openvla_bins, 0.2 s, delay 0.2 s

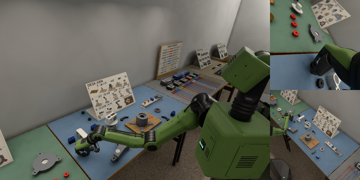R -306 382 981, -7 77 63, -100 -4 -5, 12, tips 15 28 125, 15 66 126, 6 43 74, -10 40 66. Base. Camera 826, 6 -88 -46

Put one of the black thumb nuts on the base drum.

128 127 128 128 128 128 0 128 132 127 128 124 127 128 128 127 128 129 127 128 128 128
